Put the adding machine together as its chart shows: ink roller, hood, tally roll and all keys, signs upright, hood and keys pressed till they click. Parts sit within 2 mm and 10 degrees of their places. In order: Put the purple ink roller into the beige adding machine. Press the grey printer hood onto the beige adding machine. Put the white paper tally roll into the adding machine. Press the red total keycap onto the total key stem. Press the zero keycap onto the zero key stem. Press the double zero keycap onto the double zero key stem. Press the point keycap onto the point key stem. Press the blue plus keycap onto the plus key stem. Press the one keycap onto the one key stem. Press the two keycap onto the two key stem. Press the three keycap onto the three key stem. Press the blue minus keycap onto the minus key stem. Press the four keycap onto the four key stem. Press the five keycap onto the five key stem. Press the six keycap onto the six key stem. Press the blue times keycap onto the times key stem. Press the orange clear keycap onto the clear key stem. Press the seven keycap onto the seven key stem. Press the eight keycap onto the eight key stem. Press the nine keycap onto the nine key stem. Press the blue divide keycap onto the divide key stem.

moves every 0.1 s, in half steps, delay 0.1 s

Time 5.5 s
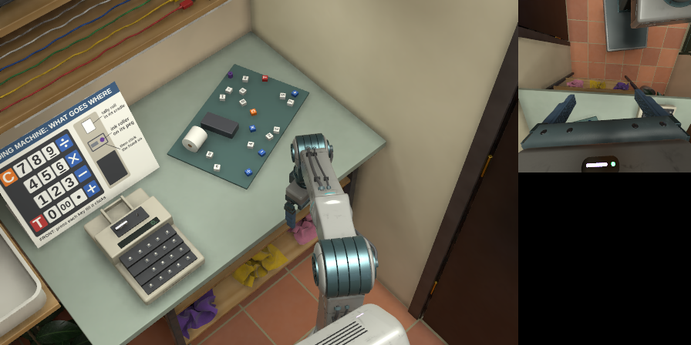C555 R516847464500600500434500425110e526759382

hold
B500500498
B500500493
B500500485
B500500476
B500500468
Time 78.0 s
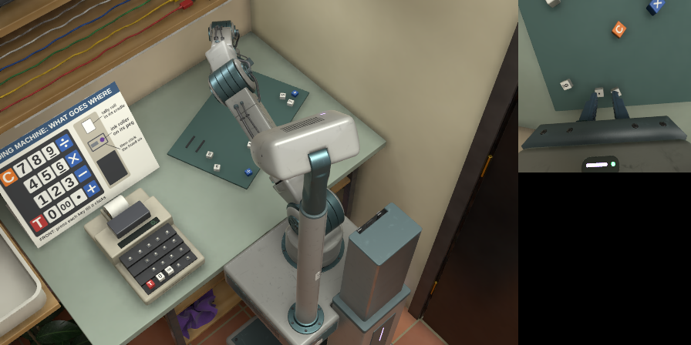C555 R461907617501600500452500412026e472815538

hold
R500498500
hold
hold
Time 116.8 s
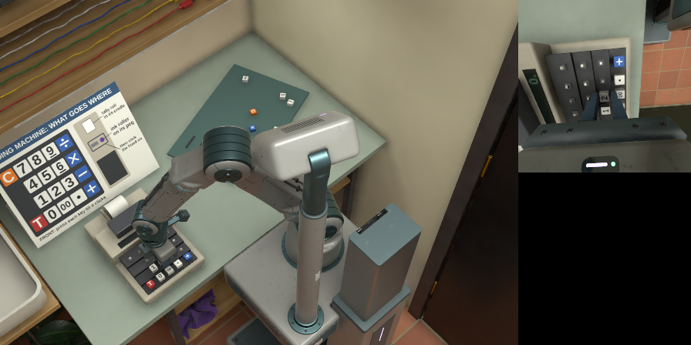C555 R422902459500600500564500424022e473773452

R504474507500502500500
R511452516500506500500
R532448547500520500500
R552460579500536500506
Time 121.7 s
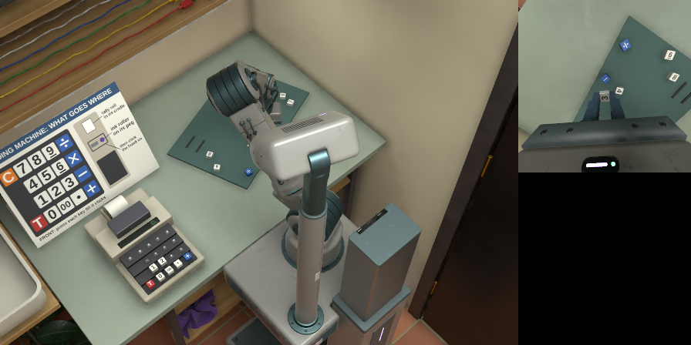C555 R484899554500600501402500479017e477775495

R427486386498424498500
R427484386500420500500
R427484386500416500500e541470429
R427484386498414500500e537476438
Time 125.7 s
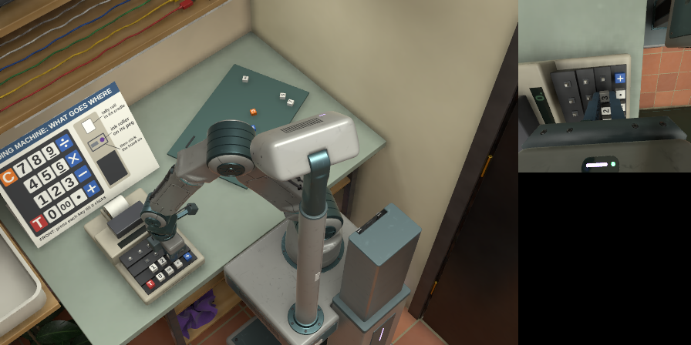C555 R427903463500600499565500424017e476771455

hold
hold
R500500500
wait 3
R500500500500500500510
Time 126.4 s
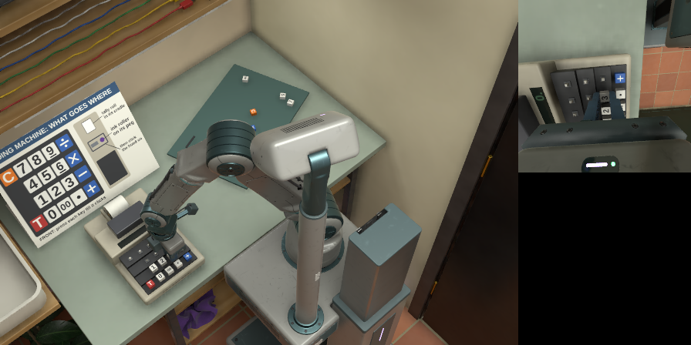C555 R427903463500600499565500424017e476771455

R500500500500500500505
hold
hold
R503490504
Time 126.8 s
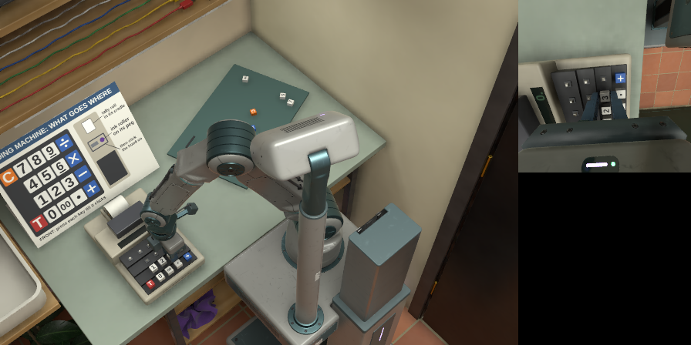C555 R427903463500600499565500424022e475771455

R506466509
R517448523
R537450554
R555466583502500500506
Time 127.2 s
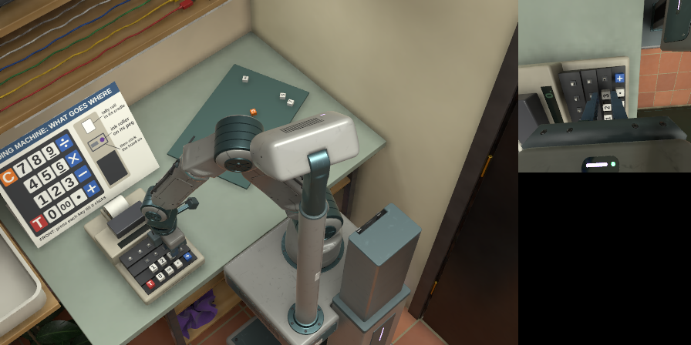C555 R429895467500600499565500424022e485766459

R565490599
R567508603500498500500
R567516603
R569518603500498500500
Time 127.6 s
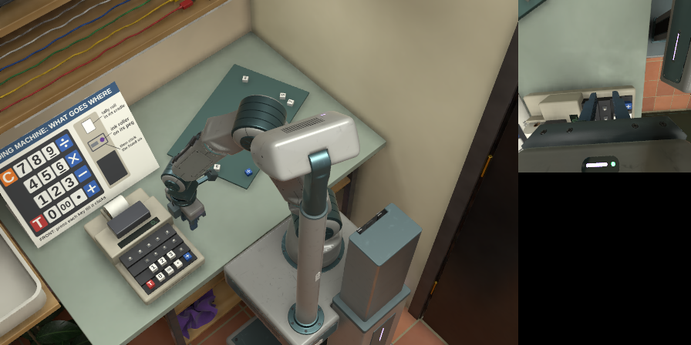C555 R443894488500600499566500424028e491764468

R569518603502496500500e499504537
R570518604e495506538
R570516604502498500500
R570516604502498500500
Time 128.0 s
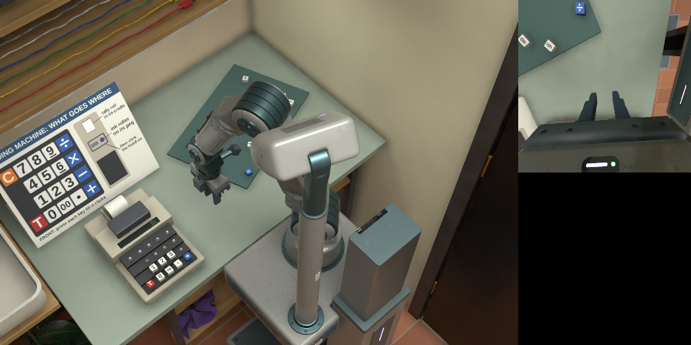C555 R457898510499600500567500426028e491765477

R569518603500496498500
R569518603
R570516604502498500500
R569516601
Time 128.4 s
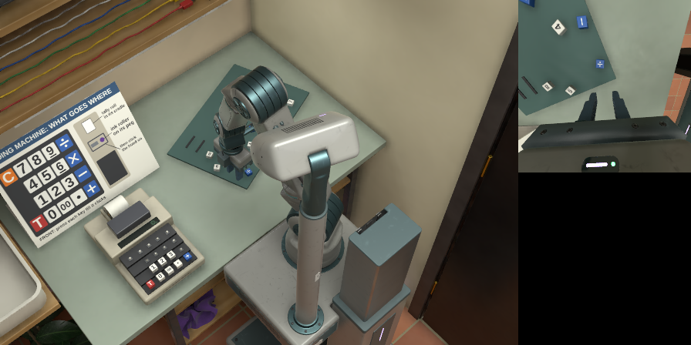C555 R470901530500600499568499427028e490767488

R566520597502498500500e499524569
R556522585
R538524560
R523522534
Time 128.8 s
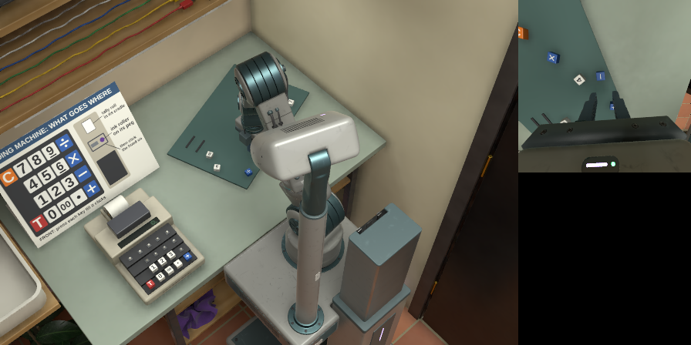C555 R485906552500600499569500428028e491773506

R511512514
hold
hold
hold
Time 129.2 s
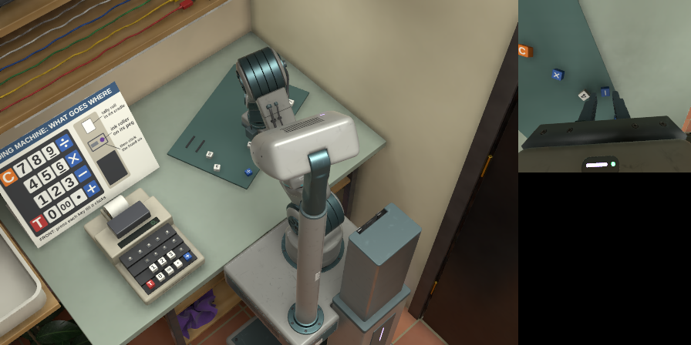C555 R487908555500600500569500428028e491775508

hold
R500512500
R502522498500502500500
R502524500
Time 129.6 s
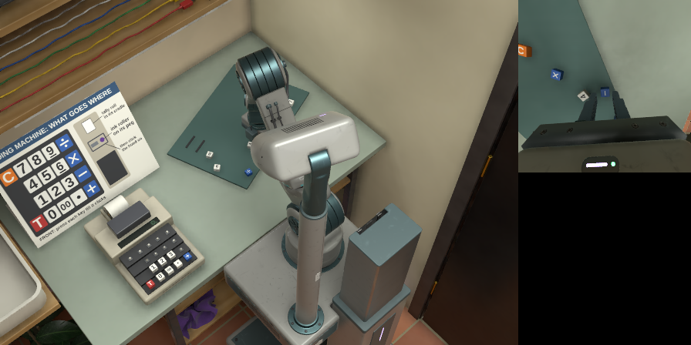C555 R487910555500600500569500427028e490776510

R502518500500502500500
R500512500
hold
hold
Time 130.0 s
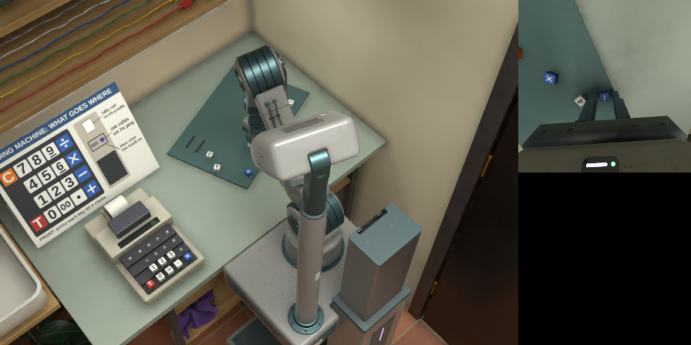C555 R487913555500600500568500427028e490777512

R500500500500500500480
hold
R500500500
hold
hold
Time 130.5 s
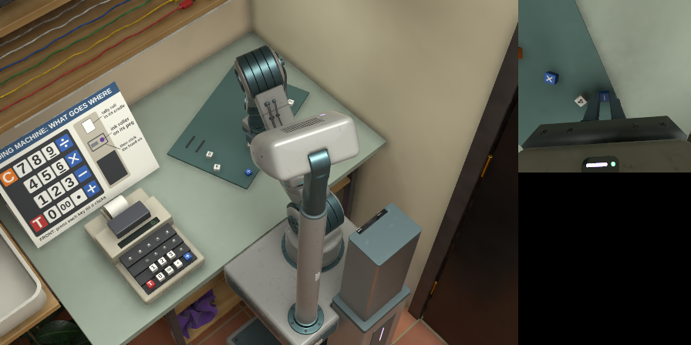C555 R487913555500600500568500427017e490777512

hold
R496474493
R487446478
R467436447
R447444419
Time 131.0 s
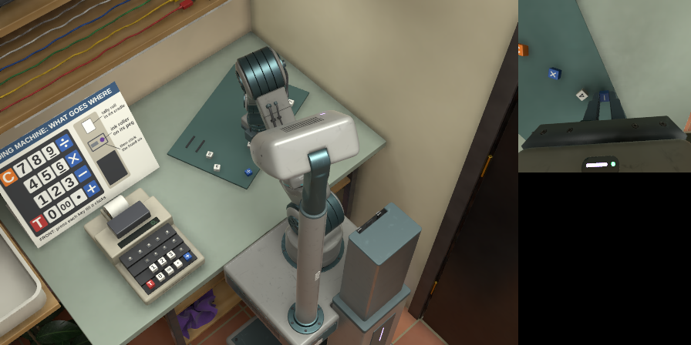C555 R485906551500600500568500427017e491771502

R435460399500502500500
R432472391e502474416
R429480390498502500500e503480424
R427482388
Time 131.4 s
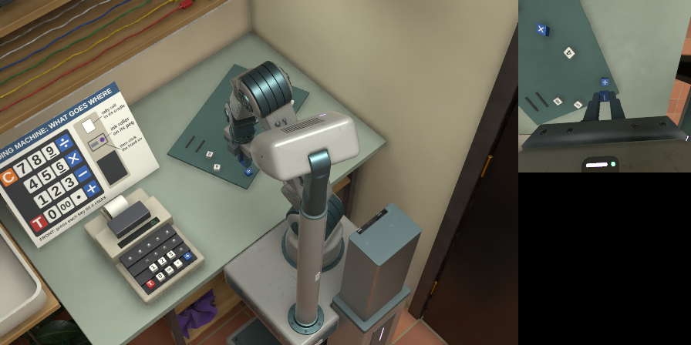C555 R472897530500600501567501426017e493765483

R429480388498502500500
R429480390
R429480390498502500500
R427480388
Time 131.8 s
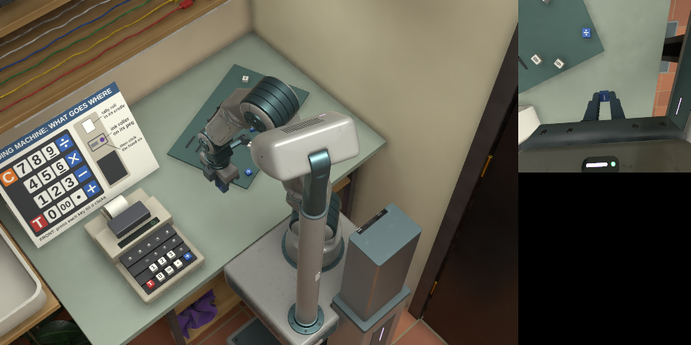C555 R457893506500600500566500425017e496763472

R427480388498502500500
R429482390
R430492392498502500500
R435506401e462512461
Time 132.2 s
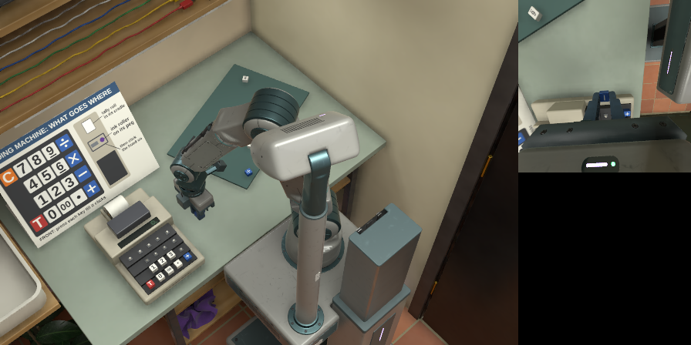C555 R441889482500600500566500425017e494763465

R453524430500502500500
R474534462
R489524488
R498508498
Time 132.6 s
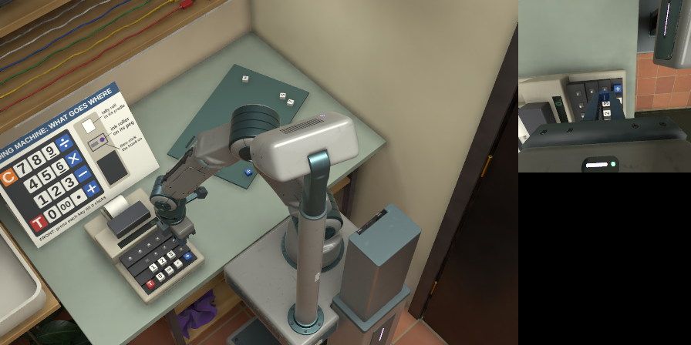C555 R433895469501600500565500424017e486766459

hold
hold
hold
R500500500
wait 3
R500512500
